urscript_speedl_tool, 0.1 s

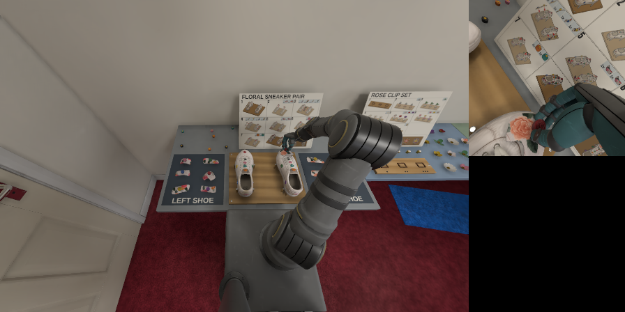R 261 630 470, -4 97 -24, -26 22 94, 10, tips 13 25 105, 20 48 106, 5 48 105. Base. Head 0 56. Camera 1536, 0 83 56, 100 0 0

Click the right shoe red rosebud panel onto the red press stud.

speedl(in_tool([-0.003, 0.002, 0.015, -0.03, 0.10, 0.06]), a=5)
rq_move(255)
set_thumb([0.000, 0.000, 0.000])
set_index([0.000, 0.000, 0.000])
set_middle([0.000, 0.000, 0.000])
set_base([0.000, 0.000, 0.00])
set_head([0.00, 0.00])
